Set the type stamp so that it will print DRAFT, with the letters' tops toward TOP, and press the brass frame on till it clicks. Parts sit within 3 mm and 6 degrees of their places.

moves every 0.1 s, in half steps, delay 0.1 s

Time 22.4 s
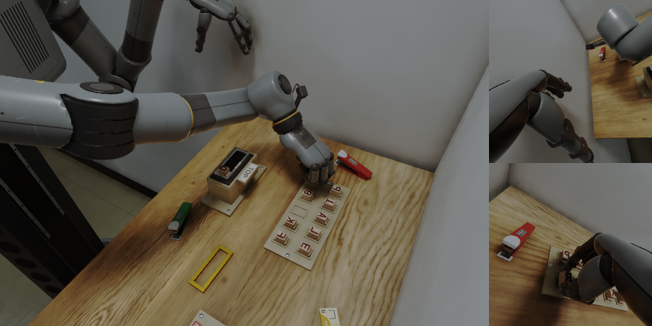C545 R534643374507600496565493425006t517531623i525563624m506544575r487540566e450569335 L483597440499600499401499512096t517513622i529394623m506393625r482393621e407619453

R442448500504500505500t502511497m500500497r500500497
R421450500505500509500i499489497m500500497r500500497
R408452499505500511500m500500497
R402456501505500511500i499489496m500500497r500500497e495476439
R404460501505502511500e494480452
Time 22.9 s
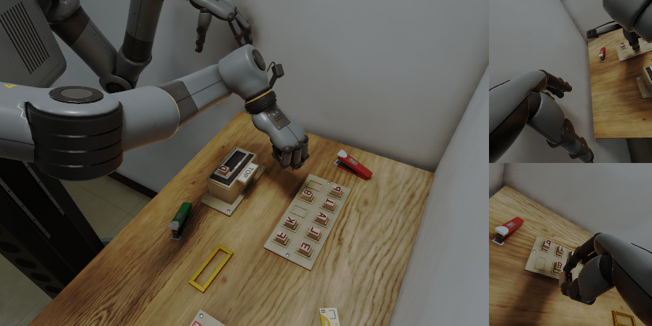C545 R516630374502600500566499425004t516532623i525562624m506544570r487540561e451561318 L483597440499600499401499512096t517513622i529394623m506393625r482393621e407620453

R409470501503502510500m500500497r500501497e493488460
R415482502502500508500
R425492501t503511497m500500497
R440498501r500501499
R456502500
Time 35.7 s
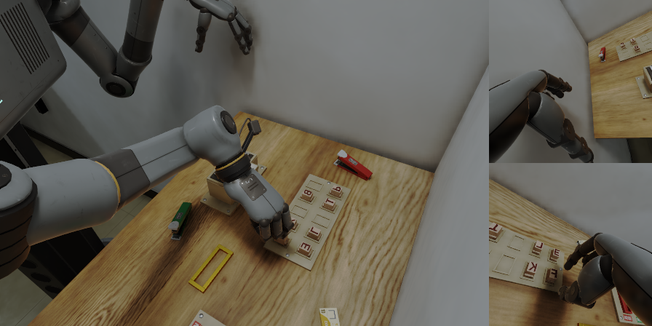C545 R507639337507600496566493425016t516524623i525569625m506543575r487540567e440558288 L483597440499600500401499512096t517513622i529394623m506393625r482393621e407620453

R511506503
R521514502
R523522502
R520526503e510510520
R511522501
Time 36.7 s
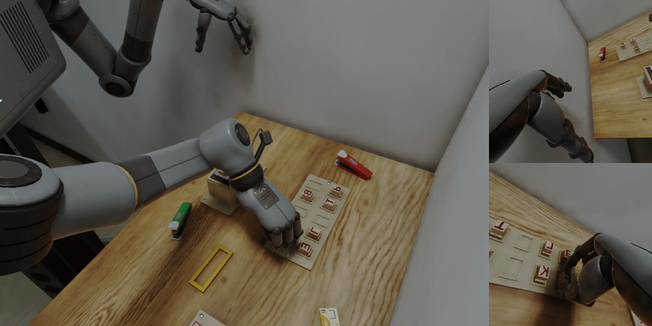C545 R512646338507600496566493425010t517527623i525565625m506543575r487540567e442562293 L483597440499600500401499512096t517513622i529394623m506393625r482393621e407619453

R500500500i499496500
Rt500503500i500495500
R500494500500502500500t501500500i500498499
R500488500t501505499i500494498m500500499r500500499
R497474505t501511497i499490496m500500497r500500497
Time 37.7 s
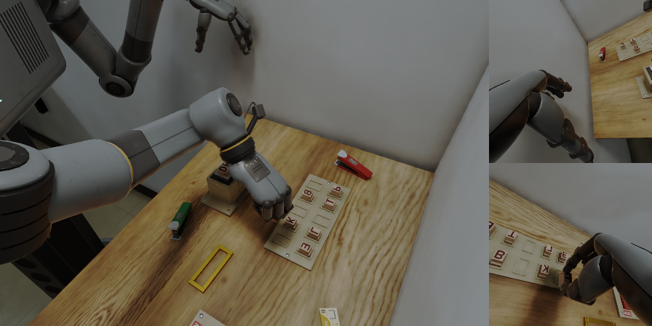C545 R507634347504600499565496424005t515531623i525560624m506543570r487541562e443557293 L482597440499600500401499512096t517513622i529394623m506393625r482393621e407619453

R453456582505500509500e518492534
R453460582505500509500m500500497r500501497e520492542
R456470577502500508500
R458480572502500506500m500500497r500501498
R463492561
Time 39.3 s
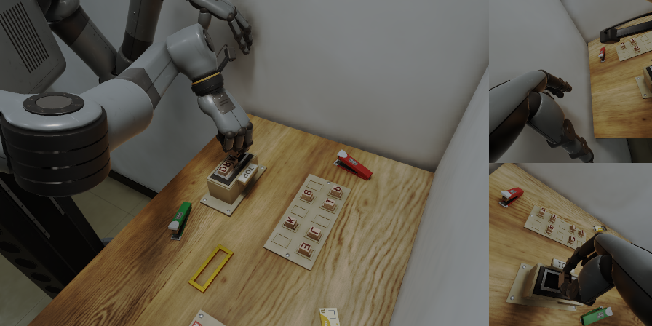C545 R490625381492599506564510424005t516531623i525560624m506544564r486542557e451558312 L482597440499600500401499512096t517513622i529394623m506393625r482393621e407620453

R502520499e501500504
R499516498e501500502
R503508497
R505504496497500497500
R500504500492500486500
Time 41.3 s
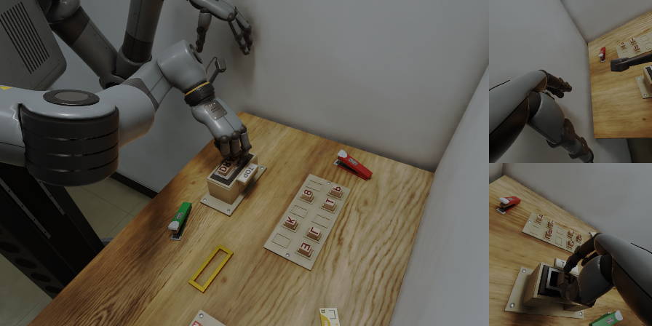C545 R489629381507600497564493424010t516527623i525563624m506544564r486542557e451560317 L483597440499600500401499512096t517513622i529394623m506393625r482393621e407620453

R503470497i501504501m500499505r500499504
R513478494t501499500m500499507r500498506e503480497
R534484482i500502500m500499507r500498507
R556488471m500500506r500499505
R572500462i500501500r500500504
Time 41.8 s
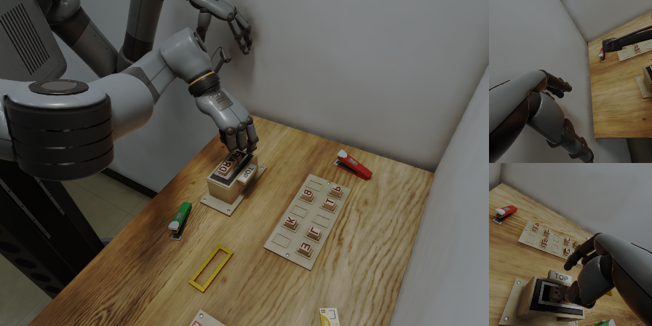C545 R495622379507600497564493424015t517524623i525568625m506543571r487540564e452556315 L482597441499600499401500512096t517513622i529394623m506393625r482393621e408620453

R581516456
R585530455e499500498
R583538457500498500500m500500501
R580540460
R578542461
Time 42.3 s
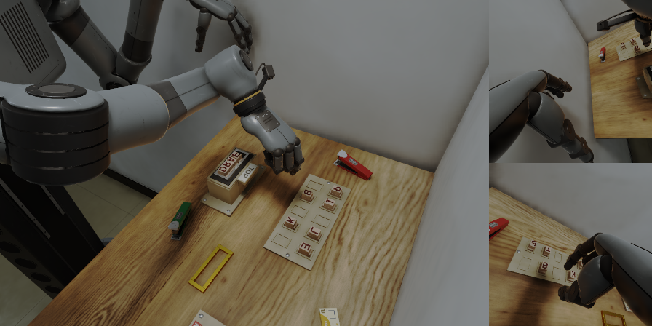C545 R517629367506600496565493424015t517524623i525569625m506543575r487540567e451556313 L483597440499600500401500512096t517513622i529394623m506393625r482393621e407620453

R574540462
R565536465
R549528473e500514521
R529518485
R513506494
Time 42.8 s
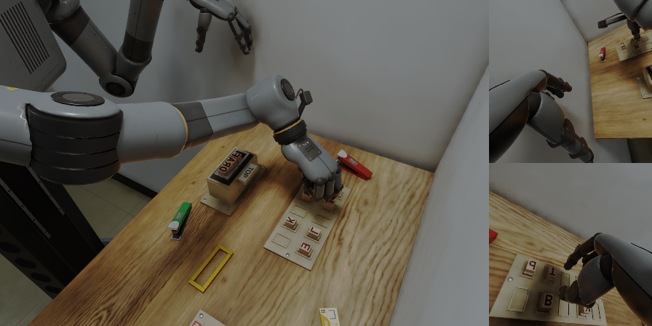C545 R534638358506600496565493424015t517524623i525569625m506543575r487540567e451562318 L483597440499600500401500512096t517513622i529394623m506393625r482393621e407619453

hold
R500500500
hold
R502502501
R511508501
R518516503
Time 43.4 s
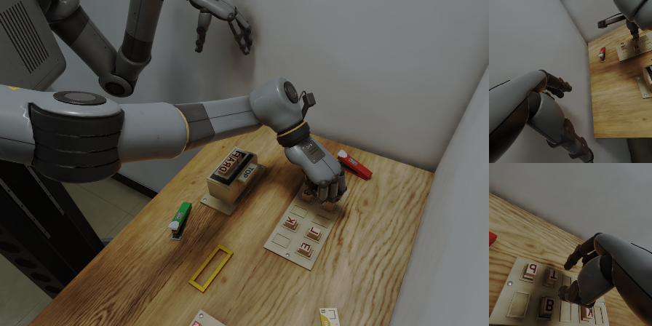C545 R535638357507600496565493424015t517524623i525569625m506543575r487540567e451563320 L483597440499600500401499512096t517513622i529394623m506393625r482393621e407619453

R522522504500498500500
R520524505
R511522503
R502518501t500502500i500498500
R499512498t500504500i499495500
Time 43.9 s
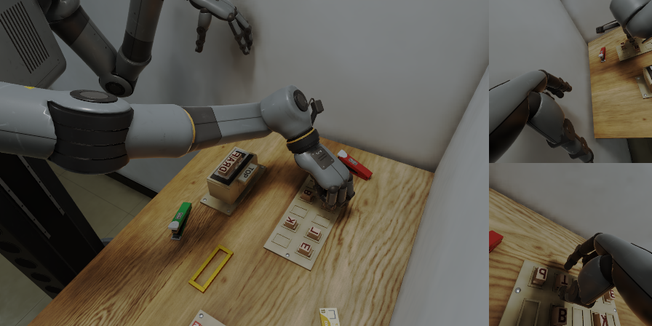C545 R540644358506600496566493425015t517524623i525569625m506543575r487540567e450567327 L483597440499600500401499512096t517513622i529394623m506393625r482393621e407619453

R499508498t500504500
Rt500504500i500495500
Rt500503500i500495500
Rt500503500i500495500
Rt500499500i500499500
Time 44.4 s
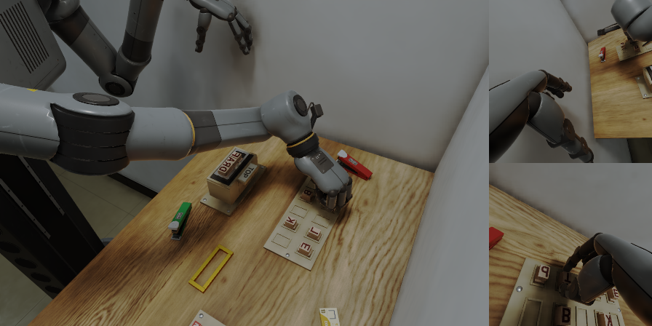C545 R540646358507600496566493425008t517529623i525563625m506543575r487540567e450569328 L483597440499600500401499512096t517513622i529394623m506393625r482393621e407619453

R500496500t501504499i500495498m500500499r500500499
R501490502t501510497i499491496m500500497r500500497
R502478506500496500500t501513496i499488495
R503466510500488500500i499489496m500500497r500500497
R508458521500472500500t502512497m500500497r500500497e509466474
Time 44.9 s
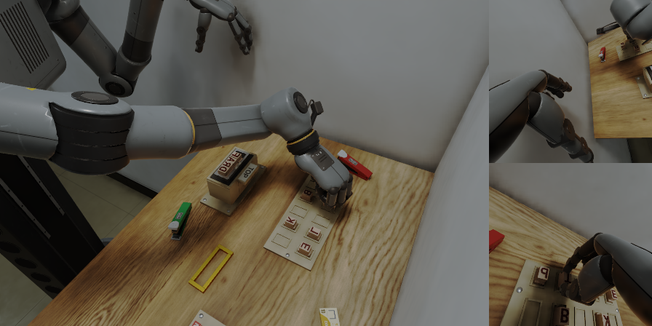C545 R540644358507600496567493426005t516530623i525560624m506543573r487541564e450567327 L483597440499600500401499512096t517513622i529394623m506393625r482393621e407619453

R511452537501456502500m500500497e509460474
R511454553501440504500m500500497r500500497e505464474
R509456566501426504500t503511497m500500497r500500497e503466474
R500458573501418504500e504466476
R491460576501414504500m500500497r500501497e499468475
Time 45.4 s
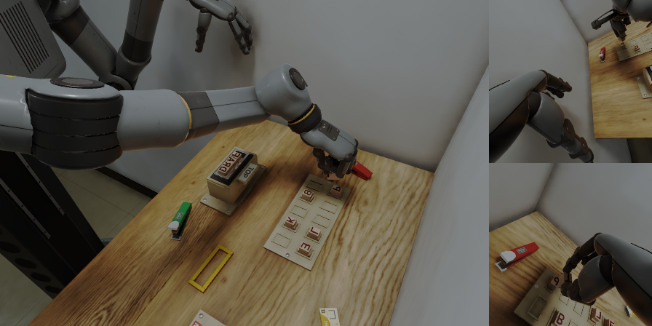C545 R543632370506600499593494464005t515530623i525560624m506544568r487541560e452558320 L483597440499600500401499512096t517513622i529394623m506393625r482393621e407619453

R477464571501414504500e500472477
R465466566501414504500e498466480
R453474559501412504500t503511497m500501498r500501499
R443482554499412504500
R436490544499414502500
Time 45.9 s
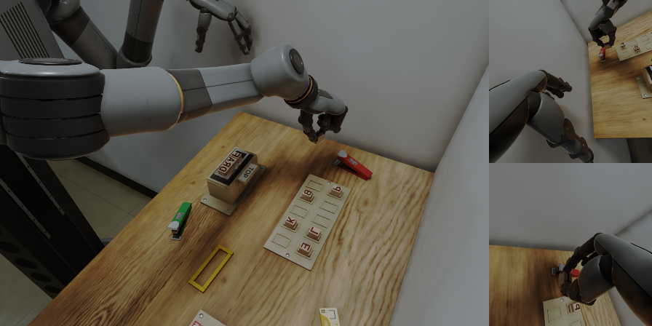C545 R535622389502600501590498544005t516530623i525560624m506544565r487542557e452549315 L483597440499600500401499512096t517513622i529394623m506393625r482393621e407620453

R428494533499414502500
R425500520497412503500
R422500510497412503500
R420500498497412503500
R421500485498412501500e498524492
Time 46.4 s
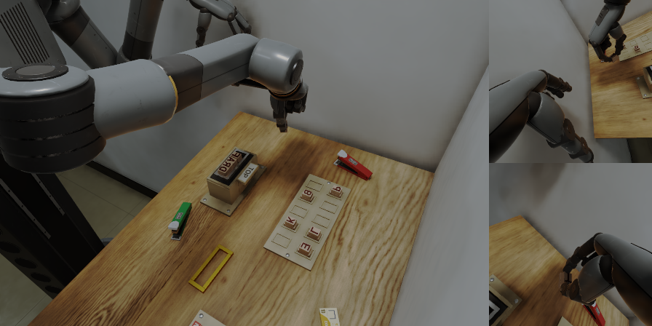C545 R516621397501600498530502595005t516530623i525560624m506545564r486542556e451551312 L483597440499600500401499512096t517513622i529394623m506393625r482393621e407620453

R424502474498412501500e499516496
R430502466496416501500e500514500
R444504464496428501500e501512502
R458504469498440501500t504512497e498510499
R470504475499458502500e501506504
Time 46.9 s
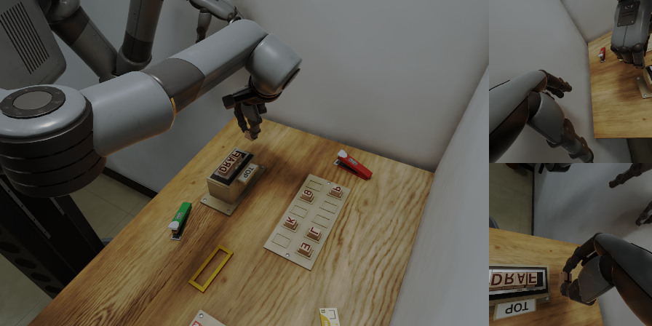C545 R497621390506600497449506586005t516530623i525560624m506545564r486542556e450556309 L483597440499600500401499512096t517513622i529394623m506393625r482393621e407620453

R480504483499474502500
R491502492498486501500
R497500497
hold
hold
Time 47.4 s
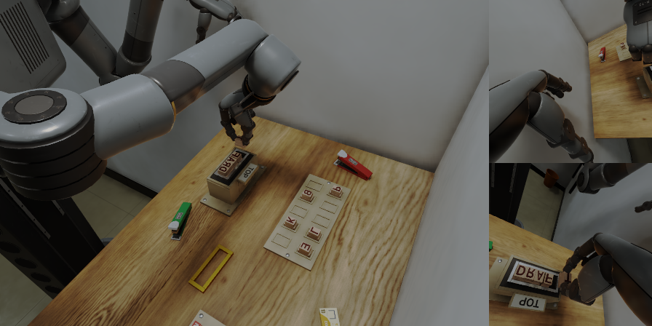C545 R493622387506600497435506575005t517530623i525560624m506545564r486542556e450556309 L483597440499600500401499512096t517513622i529394623m506393625r482393621e407620453

R498510501496502501500
R497520503494500500500
R495524504493500498500
R494522502495500497500
R495516497
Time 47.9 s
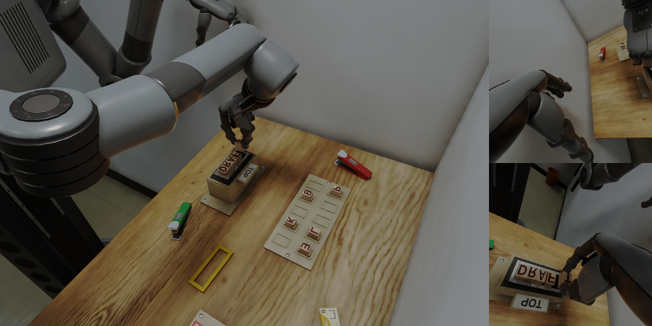C545 R493625387506600493435509575005t517530623i525560624m506545564r486542556e450557311 L483597440499600500401499512096t517513622i529394623m506393625r482393621e407620453

R494508493
R496506493502500499500
R496510495505500496500
R494508500508500498500
R494504502507500502500
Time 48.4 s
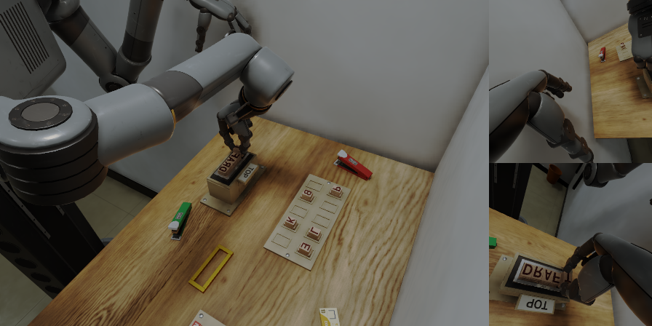C545 R492629386508599494435510575005t517530623i525560624m506545564r486542556e450558309 L483597440499600500401499512096t517513622i529394623m506393625r482393621e407619453

R501504498510500514500
R507506496515500523500
R506506498511500518500
hold
hold
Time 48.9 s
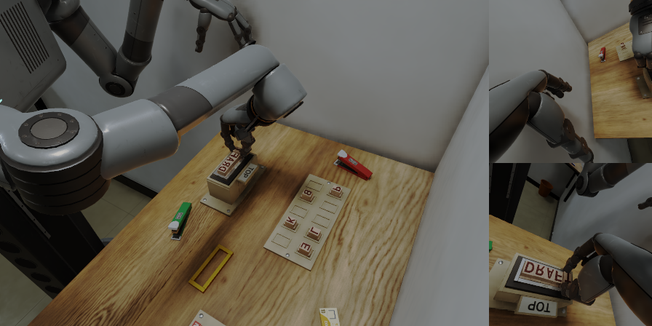C545 R492630386497600504435495576005t517530623i525560624m506545564r486542556e449563310 L483597440499600500401499512096t517513622i529394623m506393625r482393621e407620453

hold
hold
R502502499503500503500t502509498i499492498
R506504498507500508500t501503499i500497499
R504504499504500507500t500499500i500501500
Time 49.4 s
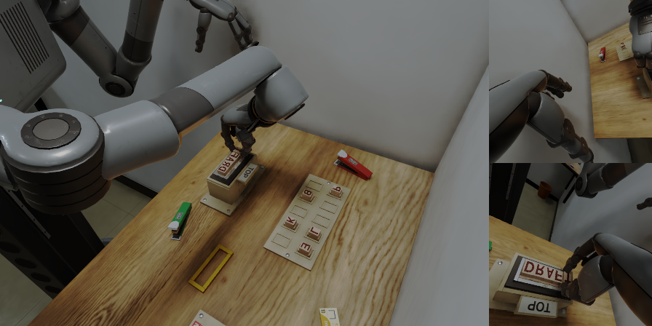C545 R492630386495600505435493576006t517530623i525561624m506545564r486542556e449564311 L483597440499600500401499512096t517513622i529394623m506393625r482393621e407619453

R501504498t500498500
R502500499t499497500i500501499
R502492499t500496500i500501499
R500478500t500495501i500503500e502484493
R499468498t500497500i500504500m500500501r500500501e504478493
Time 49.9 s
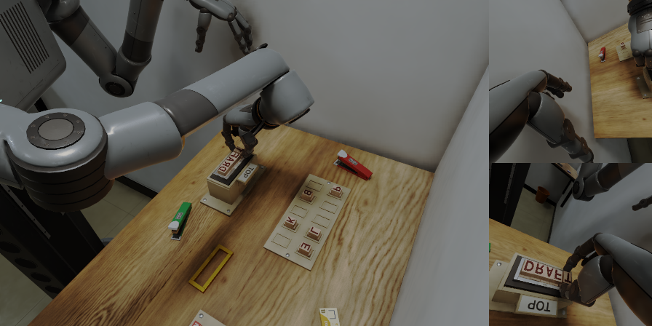C545 R492630386492599507435490576009t517528623i525563624m506545564r486542556e449564312 L483597440499600500401499512096t517513622i529394623m506393625r482393621e407620453

R499470498i500504501m500499505r500499505
R498478501t500499500m500499507
R500482500m500499507r500499505
R502484499i500501500m500500506r500499505
R500490500r500499505
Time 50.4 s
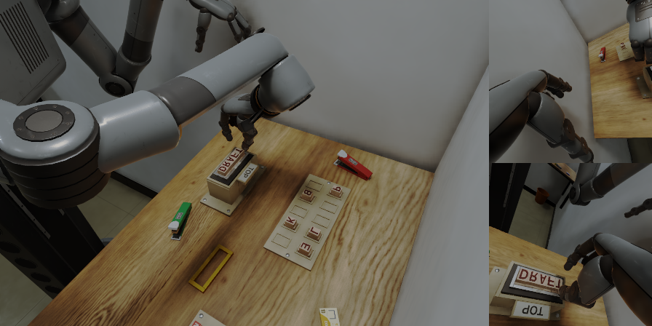C545 R492623385492599507435490575015t517524623i525568625m506543570r487541561e450560310 L482597440499600500401499512096t517513622i529394623m506393625r482393621e407619453

Rm500501503
hold
hold
Rt500499501i500502501
Rt500491502i501511502
Rt500478502i502524502
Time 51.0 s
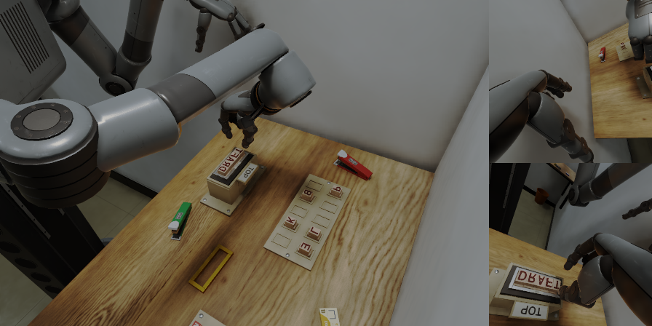C545 R492621385492599507435490576016t517524623i526569625m506544575r487540566e450560310 L483597440499600500401499512096t517513622i529394623m506393625r482393621e407619453

R500500500t500469499i503531499
Rt500472496i502525496
hold
hold
hold
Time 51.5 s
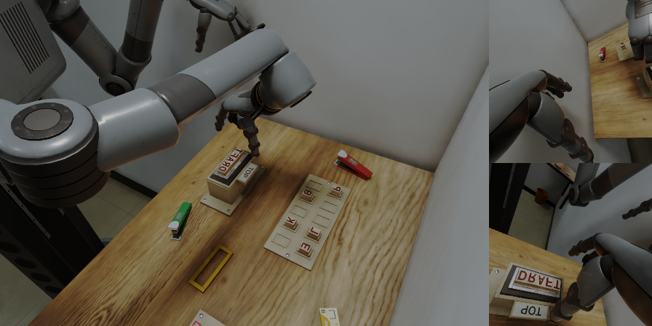C545 R492621386492599507435490576067t517490622i529604624m506544575r487540566e450560310 L483597440499600500401499512096t517513622i529394623m506393625r482393621e407619453

hold
R499500488t500512502i499490501
R496500472499498498500t500517500i498484501
R491500448t501518495i499485498
R489502426498496499500t501515489i499487491e483492447
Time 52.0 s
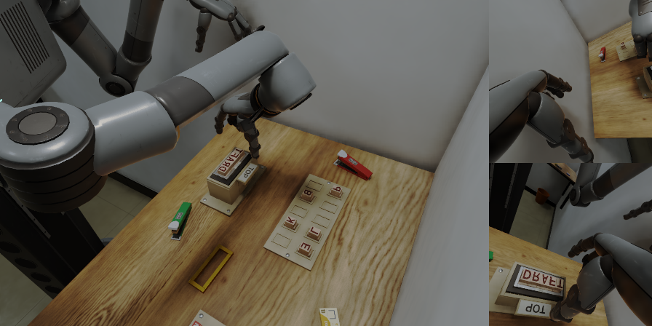C545 R492622383493600506435491575056t516497623i528596625m506544575r487540566e449560307 L483597441499600499401499512096t517513622i529394623m506393625r482393621e407619453

R486510408497496497500t500512486i499487485e475490436
R484518401497496497500t500504499i500497499m500500499e468496432
R484526401497494497500t500499499i500501499m500499500e468498440
R485536404497494497500t500501497i500498495e469500449
R487544412497496497500t500503497i500496496
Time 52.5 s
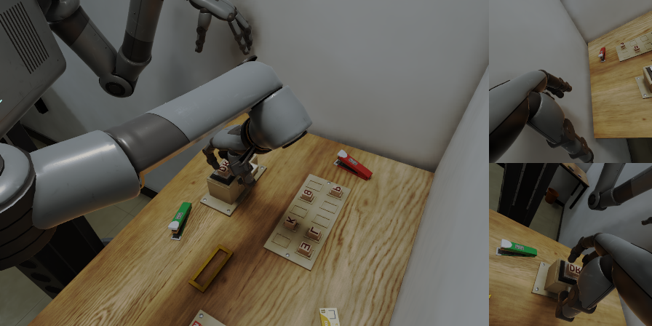C545 R488625358496600504432494573034t517512614i527582618m506544574r487540566e441558290 L482597440499600499401499512096t517513622i529394623m506393625r482393621e407620453

R487548418497496497500t500501497i500500498
R489550426497496497500t500499500i500501500m500501500
R489552432t500503499i500497498m500500499r500500499
R489548441498498499500t500501498i500499497m500501500r500500501
R491540448498496499500t500501500i500499500r500500501e488506489
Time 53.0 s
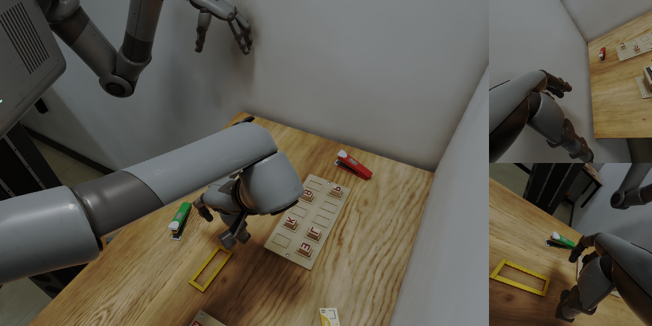C545 R485639336499600502429498570030t517514610i527578612m506544575r487540566e433562281 L483597440499600499401499512096t517513622i529394623m506393625r482393621e407620453

R494528464498498499500t500504499i500497499m500500498r500500498
R498518478t500500499i500500499m500499500r500500499
Rt500503499i500497498m500500499r500500499
R499502498t500498499i500502499m500500501r500500502
Rt500498500
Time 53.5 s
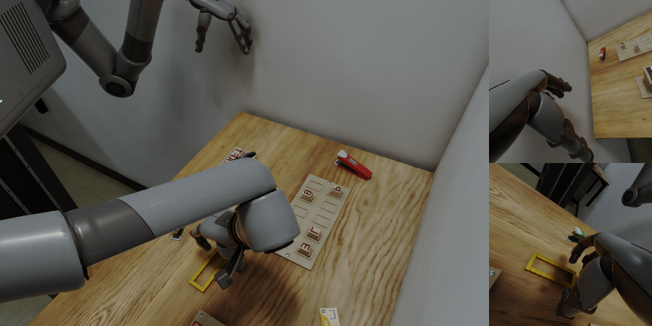C545 R483646327500600500428499570026t517517608i527576609m506543574r487540565e431563279 L483597440499600500401499512096t517513622i529394623m506393625r482393621e407620453

Rm500500501r500500501
hold
R495504497
R488510495
R479518493500504500500
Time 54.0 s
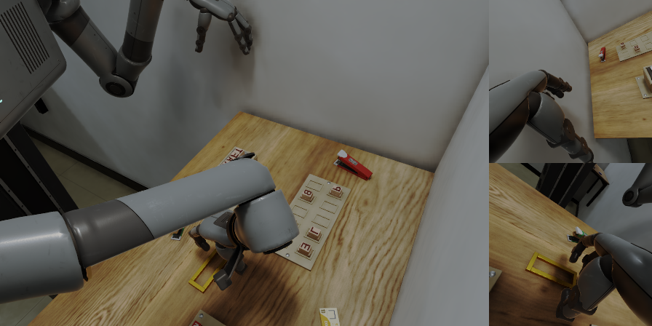C545 R482646327500600500428500570029t517515608i527578609m506544575r487540567e431563278 L483597440499600500401499512096t517513622i529394623m506393625r482393621e407620453

R475526493
R479528492500504500500
R488522495
R496516499
R501510502t500503500i500497500
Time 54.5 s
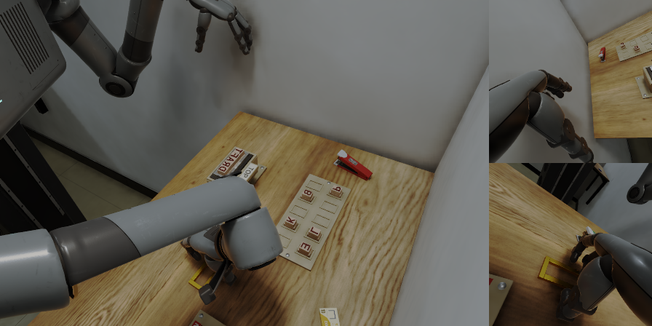C545 R478653325500600500430500572029t517515608i527578609m506544575r487540567e428566276 L482597440499600500401499512096t517513622i529394623m506393625r482393621e407620453

R501506502t500505500i500495500
R500506500
Rt500504500i500495500
Ri500495500
Ri500495500
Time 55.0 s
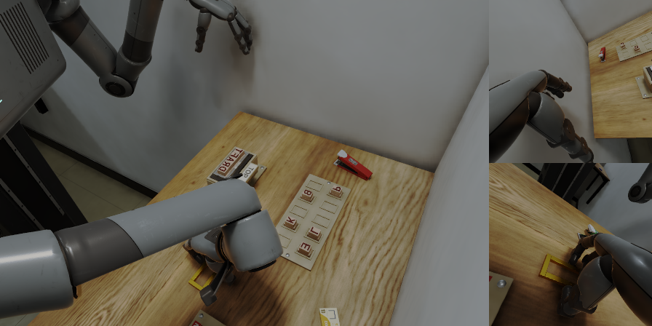C545 R478654325500600500430500572021t517520608i526572609m506544575r487540567e428567277 L482597440499600500401500512096t517513622i529394623m506393625r482393621e407620453

Rt500499500i500499500
R500500500t500503499i500497498m500500498r500500498
R499494498t501507498i500494497m500500497r500500497
R500482500t501508498i500492497r500500497
R501468502t501509498i499491497m500500497r500500497
R501454510499500498500m500500497r500500497e500472492
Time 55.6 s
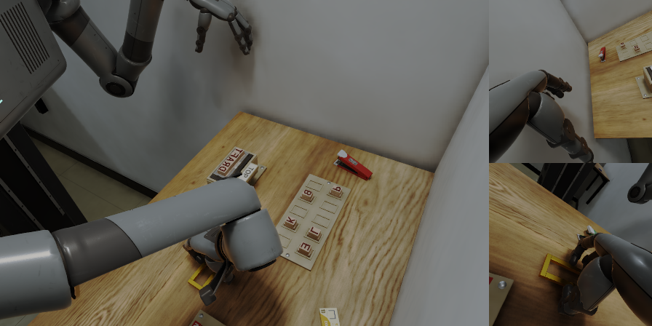C545 R478652325500600500430500572018t517522607i526569608m506544572r487540564e427565275 L483597440499600500401499512096t517513622i529394623m506393625r482393621e407620453

R502442522498500499500m500500497r500500497
R504432536495500497500m500500497r500500497
R506426550494498495500
R511430566492498494500m500500497r500501497
R511440580492498494500e533476528
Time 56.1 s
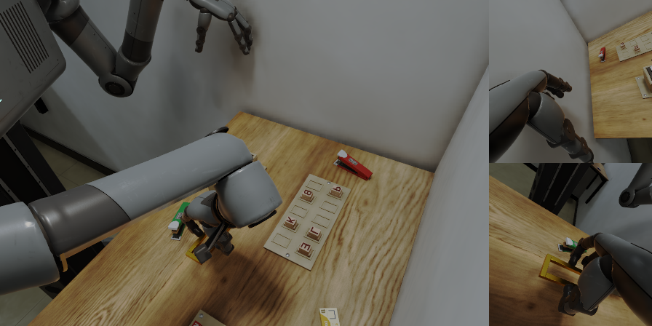C545 R479636333503600497430504571018t517522608i526569609m506544568r487540560e428558275 L483597440499600500401499512096t517513622i529394623m506393625r482393621e407619453

R512454590492498494500i499490497m500500497r500501498e540478538
R513468594491498492500
R514484598491498490500
R514498598491498490500m500501499r500501499
R512508592491496490500e544504573
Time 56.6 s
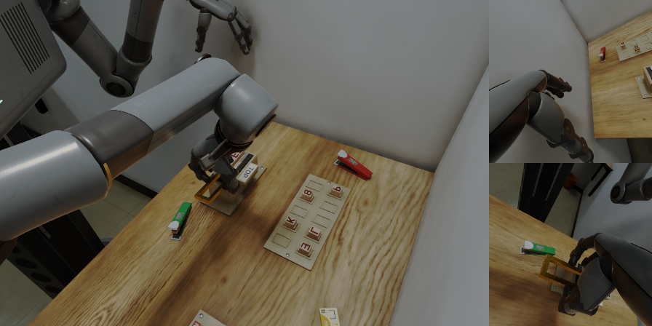C545 R483625357510599489429515569018t517522608i526569609m506544564r487542557e439554286 L483597440499600500401499512096t517513622i529394623m506393625r482393621e407620453

R512512586491496492500e538502572
R510510572493498492500e528504563
R506510557496500493500e521504550
R505508538496500495500
R502504522
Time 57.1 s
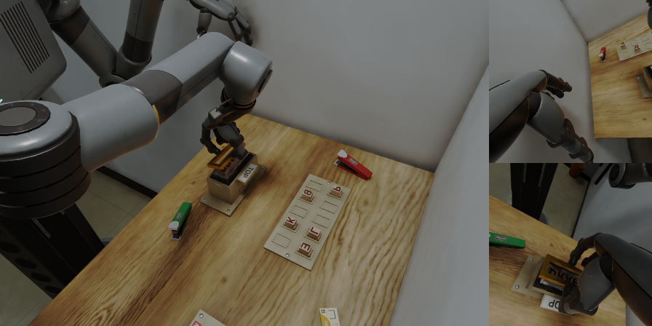C545 R486628379517597481429525566018t517522608i526569609m506545564r486542556e449555304 L483597441499600500401499512096t517513622i529394623m506393625r482393621e407620453

R501500510
hold
hold
hold
hold
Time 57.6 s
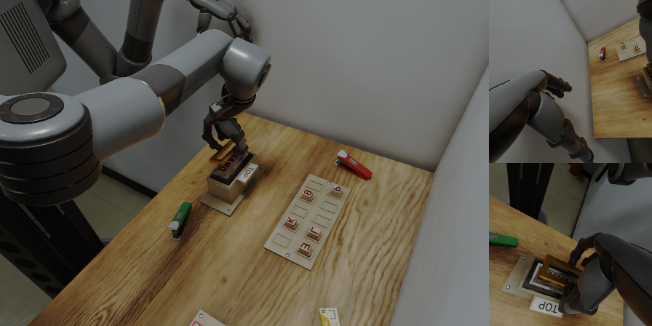C545 R487628382518596480429527566018t517522608i526569609m506545564r486542556e450556307 L483597440499600500401499512096t517513622i529394623m506393625r482393621e407620453

R501504498499500498500
R505510494499502498500
R505512494
R503510495499502498500
R498506492
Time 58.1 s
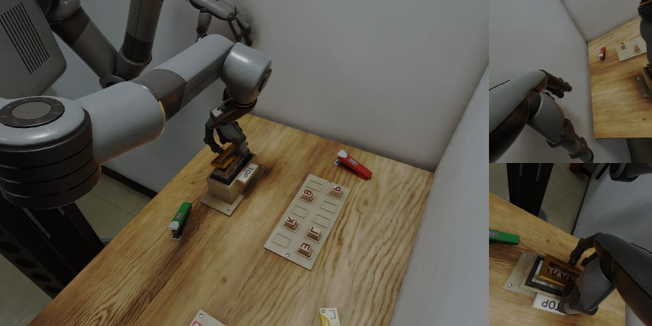C545 R488630381519596480430528566018t517522608i526569609m506545564r486542556e449556307 L483597440499600500401499512096t517513622i529394623m506393625r482393621e407620453

R495502489501500498500
R495504491508500493500
R499506496516498491500
R501504498513498494500
R504500499
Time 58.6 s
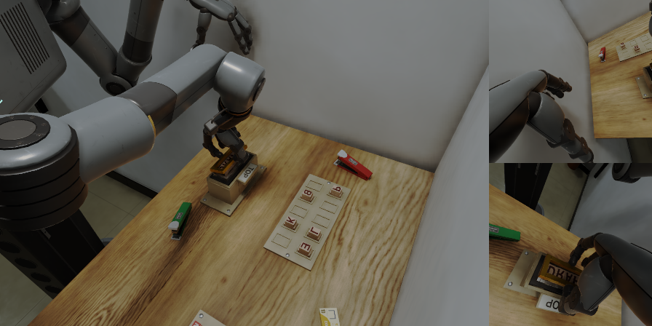C545 R487632379524596487431526568018t517522608i526569609m506545564r486542556e447557301 L482597440499600500401499512096t517513622i529394623m506393625r482393621e407620453

R504500501
R504500501501500504500
R506502498508500514500
R505504496515500525500
R505504494519500530500
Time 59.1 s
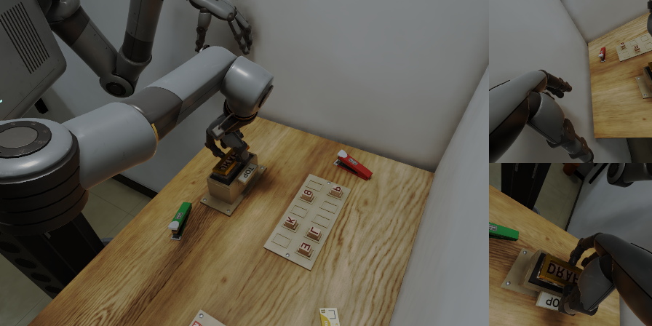C545 R488632379517598492430518569018t517522608i526569609m506545564r486542556e447559301 L482597440499600499401500512096t517513622i529394623m506393625r482393621e407620453

R503506497518500528500
R502508499511500516500
R500508500504500505500
R498504501
hold
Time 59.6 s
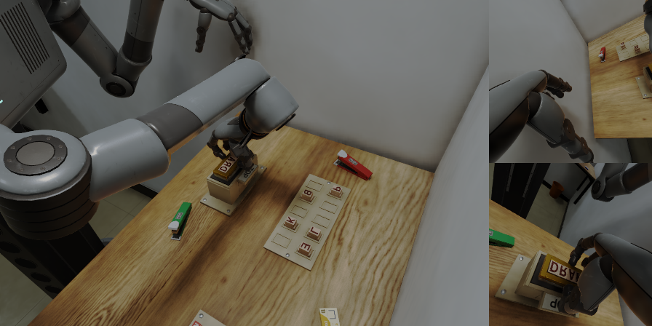C545 R488634379501600503428499570018t517522608i526569609m506545564r486542556e447565304 L483597440499600500401499512096t517513622i529394623m506393625r482393621e407620453

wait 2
Rt501504499i500495498
Rt501500500i500499500
Rt500499500i500501500
Rt500498500i500501500
Rt500497500i500502500
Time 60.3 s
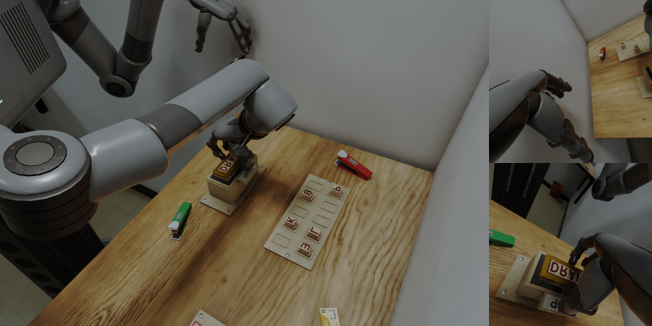C545 R488634379501600503429499570020t517521608i526571610m506545564r486542556e447565304 L483597440499600500401499512096t517513622i529394623m506393625r482393621e407620453

Rt500497500i500503500
Rt500493501i501508499m500499504r500499504
Rt500495500i500506499m500500506r500498506
Rm500500506r500498508
Rm500500506
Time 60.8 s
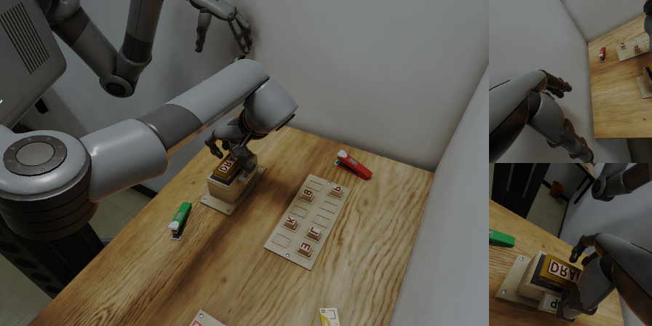C545 R488634379501600503429499570030t517514608i527578609m506544568r487541561e447565304 L483597440499600500401499512096t517513622i529394623m506393625r482393621e407620453

Rt501500500m500500505r500500504
Rm500499504
R500498500
R500492500m500500501r500500501e502490499
R500488500498500501500t500506499i500494500
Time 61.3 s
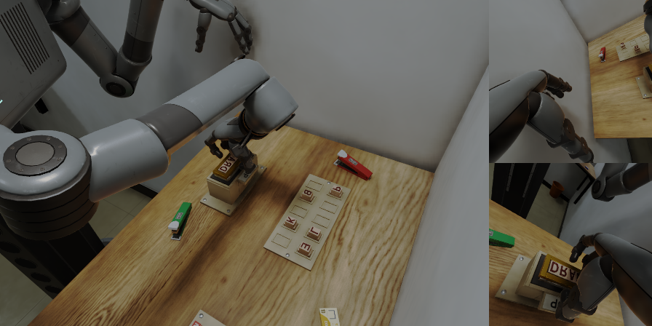C545 R488634379501600503429499570030t517514608i527578609m506543574r487540566e447565304 L483597440499600500401499512096t517513622i529394623m506393625r482393621e407620453

R498488501494498502500t500511499i499489500
R498492501t500512500i499488500
R501494502t500501500i500499500
Rt500501500i500499499m500500499r500500498
Rt500498500i500497500m500500501r500499500
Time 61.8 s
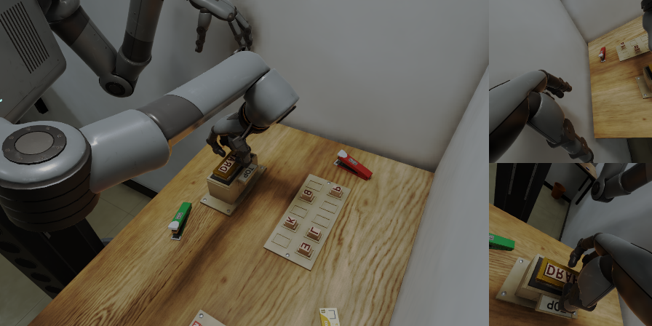C545 R488631379501600500428500569016t517524608i526569609m506544575r487540567e447563305 L483597440499600500401499512096t517513622i529394623m506393625r482393621e407619453

R499502498t500502500m500500501r500500501
Rt500504500r500500501
R500506500t500503499i500498499m500500499
R500510500t500506498i499495498m500500497r500500497
R498514501t499500500i500500501m500500499r500501500
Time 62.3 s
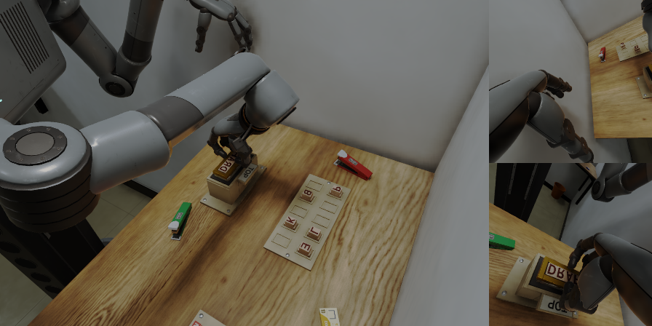C545 R488632379501600500428500569011t518527607i526564608m506544575r487540567e447563305 L483597440499600500401499512096t517513622i529394623m506393625r482393621e407619453

R498514501t500501500i500498500r500500499
R498518501t500500501i500503502m500500502r500500501
R500524500t500500501i500504502
R500526500t500499502i501505503r500500501
hold
